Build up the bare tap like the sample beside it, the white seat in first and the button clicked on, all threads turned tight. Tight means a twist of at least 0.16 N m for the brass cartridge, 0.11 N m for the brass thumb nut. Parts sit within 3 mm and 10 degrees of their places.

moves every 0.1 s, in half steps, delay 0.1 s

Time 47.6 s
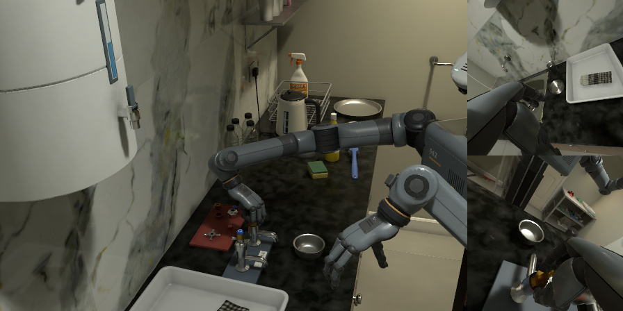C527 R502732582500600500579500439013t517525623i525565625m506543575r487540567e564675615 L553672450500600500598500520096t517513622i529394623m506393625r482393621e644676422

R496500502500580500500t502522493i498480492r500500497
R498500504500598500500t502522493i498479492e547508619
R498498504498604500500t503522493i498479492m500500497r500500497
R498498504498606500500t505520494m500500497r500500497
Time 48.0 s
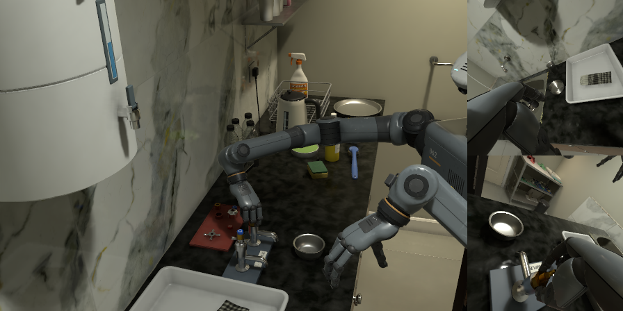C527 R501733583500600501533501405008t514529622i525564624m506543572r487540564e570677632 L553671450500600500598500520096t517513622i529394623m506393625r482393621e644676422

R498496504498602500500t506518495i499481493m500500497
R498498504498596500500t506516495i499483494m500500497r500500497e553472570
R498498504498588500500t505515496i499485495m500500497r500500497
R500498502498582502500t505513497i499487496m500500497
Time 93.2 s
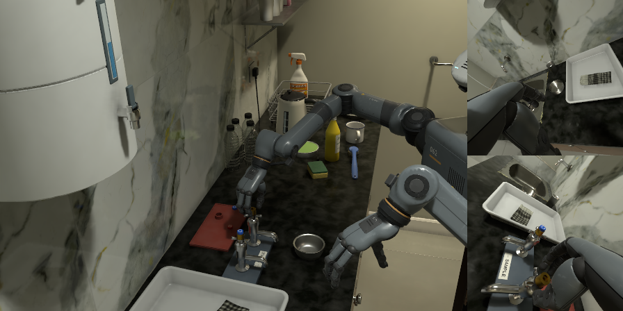C527 R503721584500600501436501423035t517521623i526572625m506572624r487540566e588658657 L553672450500600500598500520096t517513622i529394623m506393625r482393621e645675422

R498498500500412500500e461548465 Le502500500
R500500500500406500500
R500504502500394498500
R498500500500386500500t500504500i500496500m500496500
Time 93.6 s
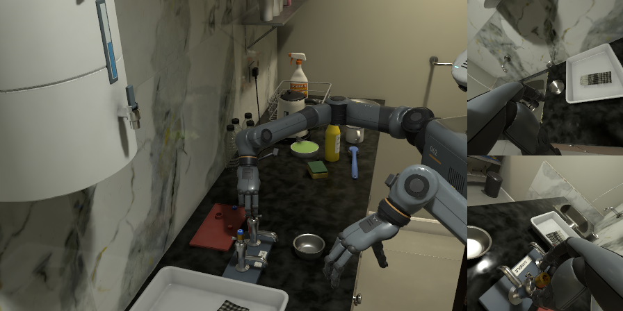C527 R503721585500600501499501400035t517521623i526572625m506572624r487540566e581666649 L553672450500600499598500520096t517513622i529394623m506393625r482393621e645675422

R498500498500384500500t500510500i499490500m500491500
R498500498502398500500t500502500i500499500m500499500
R500500498504434500500t501510498i500495499m500496499r500500498
R502498502504466500500t500501500i500497500m500497500r500500501
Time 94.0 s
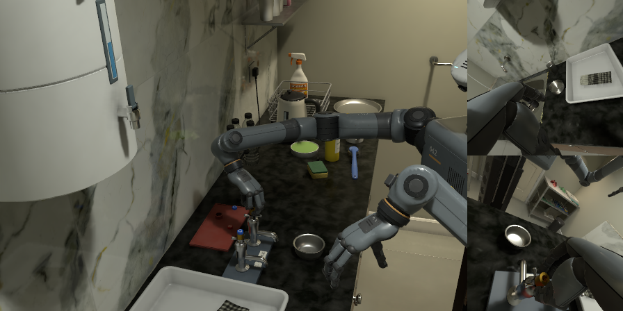C527 R502721584500600499570499428024t517526623i525567625m506567624r487540566e567669626 L553672450500600500598500520096t517513622i529394623m506393625r482393621e645675422

Rt500502500r500500501
R500500504502514500500t499495501i500497500m500497501r500500501
R500502502502562500500t500502500m500499500e526498576
R502500502502602500500t501513497i499493498m500494498r500500498
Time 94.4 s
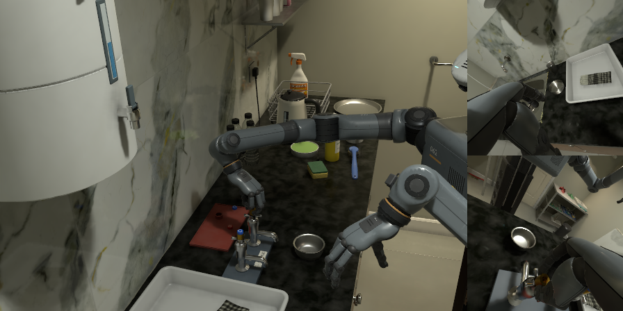C527 R502721584500600500568500427020t517527623i525564625m506564625r487540567e565669621 L553672450500600500598500520096t517513622i529394623m506393625r482393621e645675422

R504498504500614500500t502524492i499488496m500490495r500500497
R502498502498614500500t502523492i499488496m500489495
R502498500498608500500t502518494r500500497
R500498500498602502500t502516495r500500497e557462566
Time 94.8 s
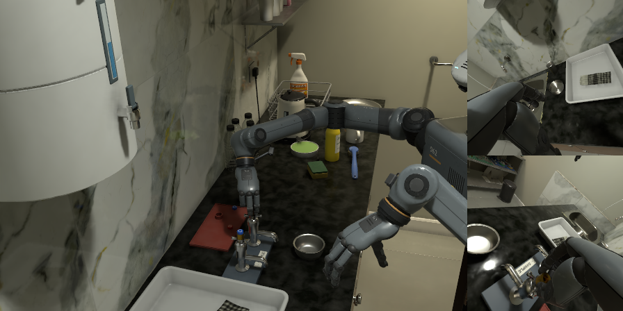C527 R503721584501600501492501400012t517534622i525562624m506563624r487540564e578668646 L553672450500600500598500520096t517513622i529394623m506393625r482393621e645675422

R500498500500592502500t502515495
R500498500500584502500t502514495i499490497m500491496r500500497
R500498500498582502500t502512496i499491497m500491497r500500497
R500498500498584502500m500492497
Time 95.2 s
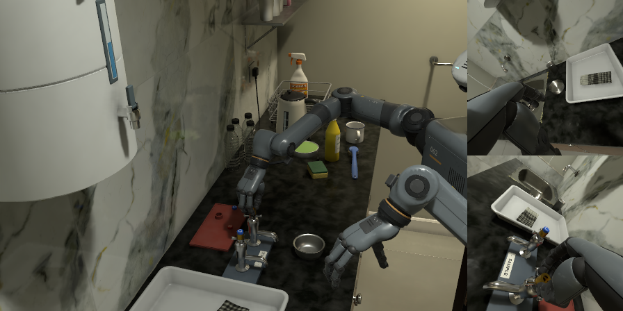C527 R503721584501600501431502427013t517533622i525562624m506563624r487540561e588661656 L553672450500600500598500520096t517513622i529394623m506393625r482393621e645675422

R500498500498586502500t501511497i499492498r500501497e500520500
R500500498500590500500t501510497m500493497
R500500498500602500500i499493498
R498498498500612502500r500501499
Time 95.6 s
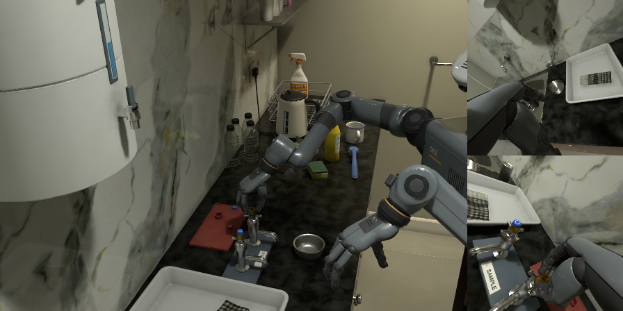C527 R503721583501600500401501487013t517533623i525562625m506563624r487541557e588664656 L553672450500600500598500520096t517513622i529394623m506393625r482393621e645675422

R498498500502616502500t501509498m500494498r500502499e441530432
R500498500502602500500
R500498500502566500500
R502498500502532500500i500494498m500495498
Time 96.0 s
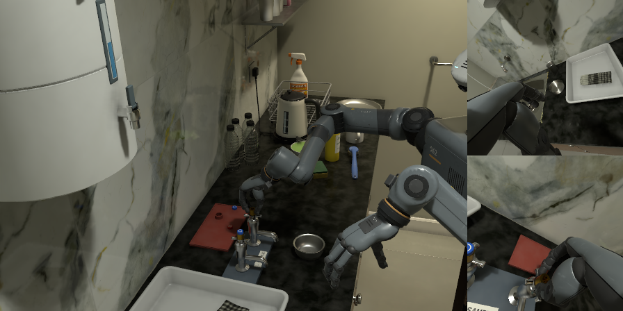C527 R502721583500600500420500560013t517532623i525562624m506563624r486543556e577671644 L553672450500600500598500520096t517513622i529394623m506393625r482393621e645675422

Rt501509497i500495499
R502500502500502500500t501508497
Rm500496498
Rt501507498
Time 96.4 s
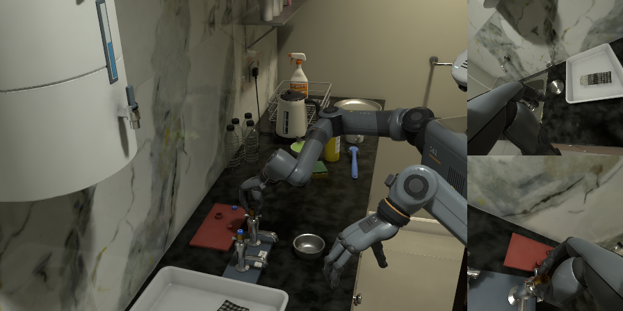C527 R502721583500600500426500567014t517532623i525562625m506562624r486543556e575672641 L553672450500600500598500520096t517513622i529394623m506393625r482393621e645675422

R502500500500500500500t501509498m500495498
R502498500500506500500t502510497i500494498
R502498500500510500500t501506499i500496499m500497499
R502500500500508500500t500501500i500499500m500499500
Rt500499500i500501500m500501500
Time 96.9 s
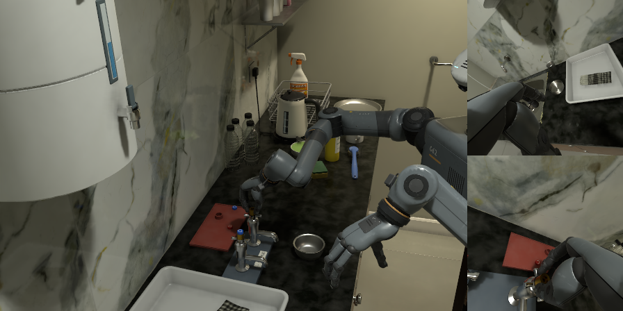C527 R502721583500600500429500570014t517532623i525562625m506563624r486543556e574672640 L553672450500600500598500520096t517513622i529394623m506393625r482393621e645675422

R502498500500502500500t500498500i500502500m500502500
R502500500500486500500t500498500i500502500m500502500
R502500502500444500500t500497500i500502500m500502500
R502500502500410500500t500492500i501509500m500508500r500499503e545472567
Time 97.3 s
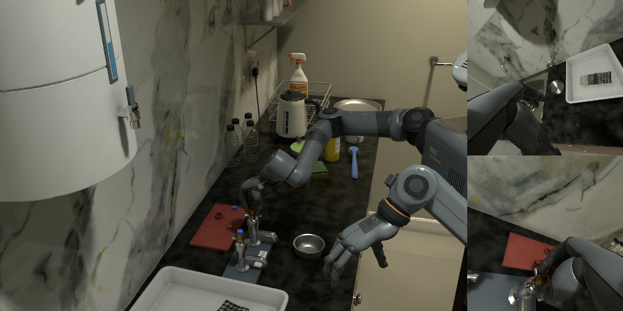C527 R502721583500600500427500569018t517530623i525564625m506565625r486543556e575672640 L553672450500600500598500520096t517513622i529394623m506393625r482393621e645675422

R504498504500398500500r500498506
R504498504498396500500i501506500r500497507
R502500502498396500500m500502500r500498506
R500500502498400500500r500499505e532464530 Le500502500
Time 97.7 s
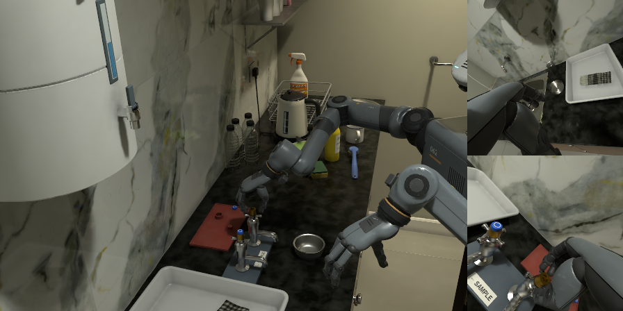C527 R503721583501600501400501503033t517523623i526573625m506572625r487541561e585667654 L554672450500600500598500520096t517513622i529394623m506393625r482393621e645675422

R498498502498408500500t500499501r500500503
R498496502498416500500
R498498504500420500500
R498498502500422500500
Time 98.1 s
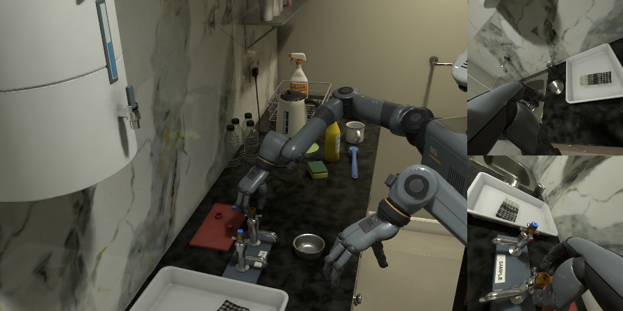C527 R503721584501600501422501438035t517521624i526573625m506573625r487540566e589661657 L553672450500600500598500520096t517513622i529394623m506393625r482393621e645675422

R498498502498418500500
R498498500498408500500
R498500500500400500500
R498500500500396500500
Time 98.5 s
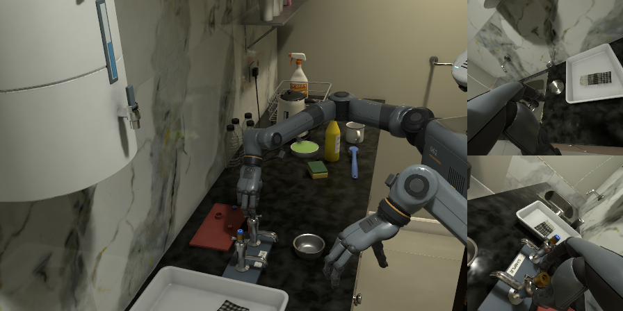C527 R503721584500600501474501403035t517521624i526573625m506573625r487540566e583665652 L553672450500600499598500520096t517513622i529394623m506393625r482393621e645675422

R498500500500396500500t500505500i500495500m500497500r500500501
R500502498502396500500t500506500i499493500m500491500
R500500498502404500500t500506500m500489500e446490386
R500498500502434500500t500505500i499493500m500495500
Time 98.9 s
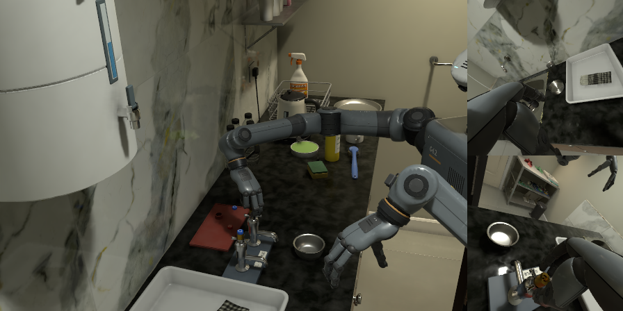C527 R502721584500600499550500413028t517525624i526569625m506570625r487540567e570669632 L553672450500600499598500520096t517513622i529394623m506393625r482393621e645675422

R500498502504464500500t500505500m500496500
R502500504504484500500t500502499i500498499
R500500504502506500500t500506498i500496498m500496499r500500498
R500502502502552500500t501507497m500496498r500500497
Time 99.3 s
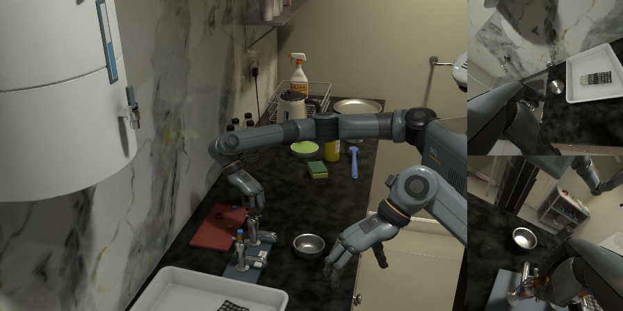C527 R502721584500600500576500435017t517529624i525563625m506563625r487540567e565668620 L553672450500600500598500520096t517513622i529394623m506393625r482393621e645675422

R502500502502596500500t501507498i500496499
R504498504500614500500t501510498i500494499m500495498r500500497e561496626
R504498504498614500500t502514496i499492498m500493497r500500497
R504498500498608500500t502515495i499490497m500491496r500500497
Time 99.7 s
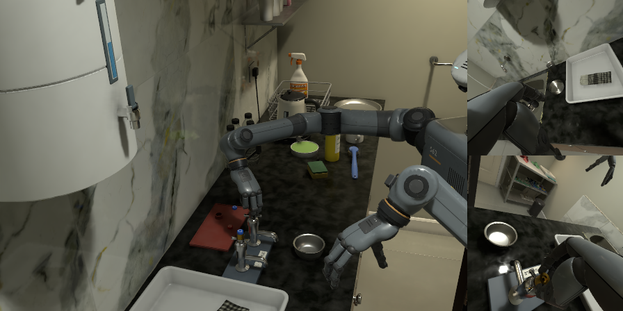C527 R502721584500600501527501404014t517532623i525563624m506562624r487540564e573668639 L553672450500600500598500520096t517513622i529394623m506393625r482393621e645675422

R504498500498602500500t502512496m500491496r500500497
R504500500500594502500t502510497i499492498m500492497r500500497
R504500500500586502500m500493497e539466535
R504498500498582500500r500501497
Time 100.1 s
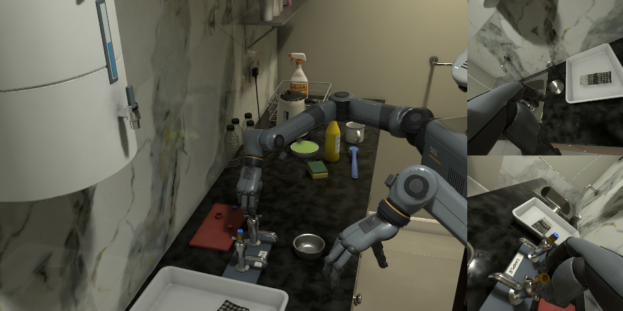C527 R503721584501600502452502412013t517533623i525563625m506562624r487540560e586663655 L553672450500600500598500520096t517513622i529394623m506393625r482393621e645675422

R502498498498582500500t502509498i499493498
R502498498498586502500t501508498m500494498e502520506
R504498498500590502500r500501499
R502500496500600502500t501508498i500494498m500495498r500502499
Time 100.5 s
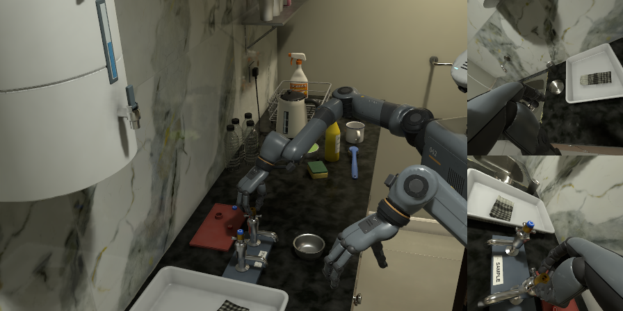C527 R503721584501600501410501457014t517532623i525563625m506561624r487541557e589662657 L553672450500600500598500520096t517513622i529394623m506393625r482393621e645675422

R500500496500610502500t501507498e455528455
R500498498500616502500t501506498
R500498498502608502500t501504499i500496499m500497499
R500498498502576500500t500502500i500499500m500499500
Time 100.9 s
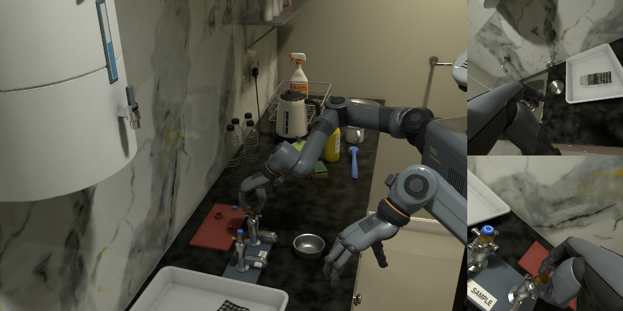C527 R503721583501600499406501535014t517532623i525563625m506561624r486543556e581669649 L553672450500600499598500520096t517513622i529394623m506393625r482393621e645675422

R502498498502538500500t500501500i500501500m500501500r500499500
R502498498500516502500t500499500i500502500m500502500
R502498500500496502500i500502500m500502500
R502500500500448500500t501497500i500503500m500502500e525478540
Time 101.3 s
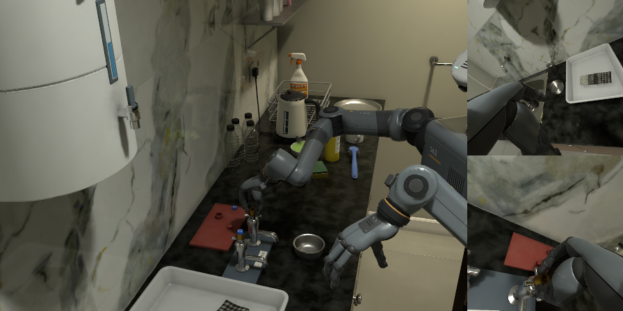C527 R502721583500600500426500567017t516531623i525564625m506563625r486542556e575672641 L553672450500600499598500520096t517513622i529394623m506393625r482393621e645675422

R502500502500404498500t500494500i501506500m500507500r500500502
R504498504500388500500t500492500i501507500m500509499r500499505
R504498504498386500500m500508500r500498508
R502498502498396500500m500503500e541462541
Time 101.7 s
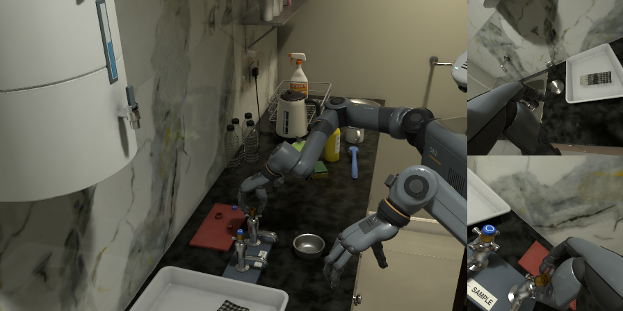C527 R503721583501600501401501514028t516525623i526570625m506570624r487542558e583667652 L553672450500600500598500520096t517513622i529394623m506393625r482393621e645675422

R500498502498406502500r500499505
R498498502498412502500t501499500r500500503
R498498502498416500500
R498498502500420500500
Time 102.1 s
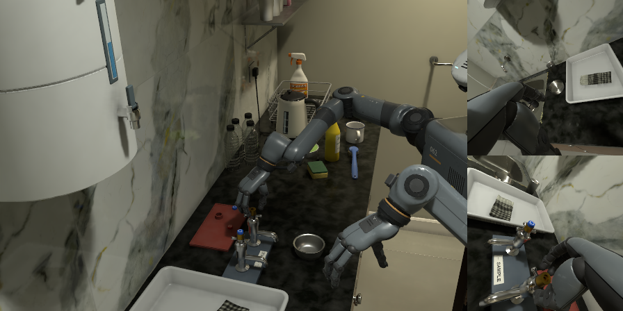C527 R503721584500600501417501444034t516522623i526572625m506573624r487540565e589661658 L553672450500600500598500520096t517513622i529394623m506393625r482393621e645675422

R498500502500416500500
R498498500500412500500e465538466
R498498500498410500500
R498502502500400498500
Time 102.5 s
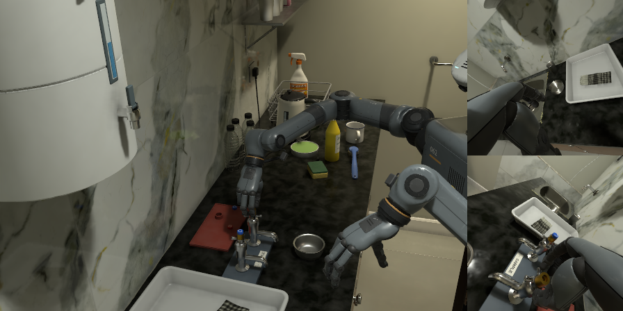C527 R503721584500600501467501406034t517522623i526572625m506573624r487540566e584664653 L553672450500600499598500520096t517513622i529394623m506393625r482393621e645675422

R498500500500388500500t500502500i500497500m500497500
R500502498500384500500t500507500i499491500m500492500
R500500498502390500500t500503500i500497500m500497500
R500498500504424500500t500507499i500496499m500497499r500500499
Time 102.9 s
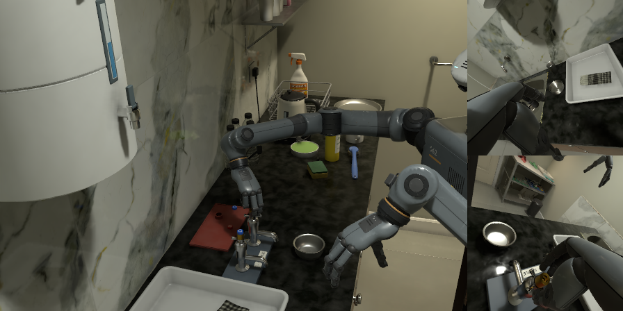C527 R502721584500600499546499411030t517523623i526570625m506570625r487540566e571670634 L553672450500600499598500520096t517513622i529394623m506393625r482393621e645675422

R500498500504460500500t499500500i500497500m500498500r500500501
R502500504502482500500t500502500i500495500m500496500
R502500504502502500500t500502501r500500501
R500500504502548500500i500497500m500495500e518502559
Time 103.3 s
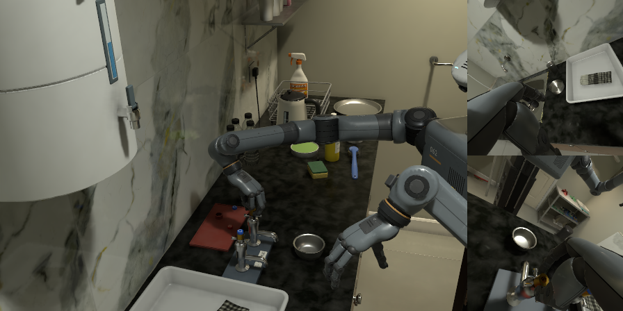C527 R502721584500600499576499435021t517527623i525564625m506566624r487540567e565669620 L553672450500600500598500520096t517513622i529394623m506393625r482393621e645675422

R500500502502592500500t500503500m500497500
R504500502500612500500i500497499m500499499
R504498502498618500500t501510497i499493498m500496498r500500498e571490617
R502498502498612500500t502516495i499490497m500493497r500500497
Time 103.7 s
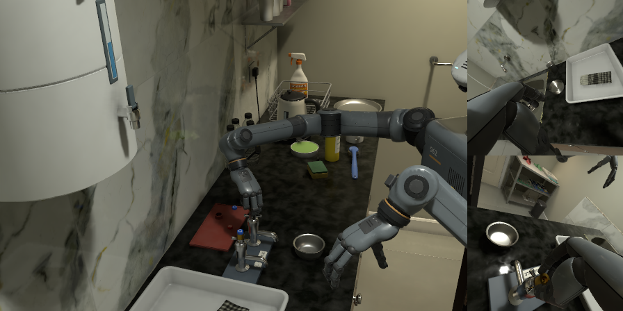C527 R503721584500600501529501404017t517530623i525563625m506563625r487540567e573670639 L553672450500600500598500520096t517513622i529394623m506393625r482393621e645675422

R502500500498604500500i499491497
R502500500500596500500t501512496r500500497
R500498500500590502500t501511497r500500497
R500498500498586502500t501510497r500500497
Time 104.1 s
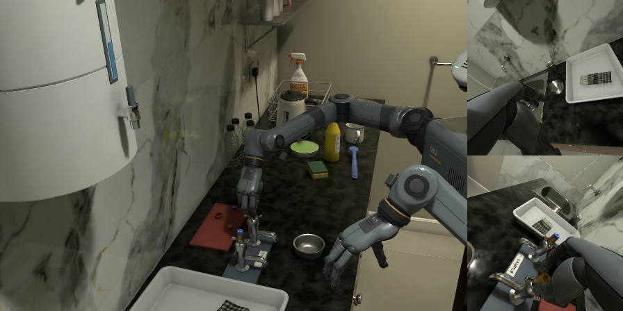C527 R503721584501600501452502412013t517533623i525562625m506563624r487540564e586665655 L553672450500600500598500520096t517513622i529394623m506393625r482393621e645675422

R502498500498586502500i499492498r500500497
R500498498498588502500t501510497i499493498m500494497r500500497
R500498498500594502500t501509497
R500498498500604500500m500494498r500501497
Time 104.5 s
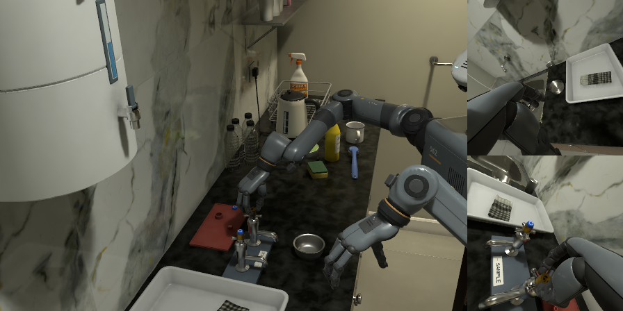C527 R503721583501600500409501459013t517532623i525562625m506563624r487540560e589664657 L553672450500600500598500520096t517513622i529394623m506393625r482393621e645675422

R500500500500612500500t501508498i500494498
R498498500502616502500t501509498
R500498500502602502500
R502498500502566500500m500495498r500501499
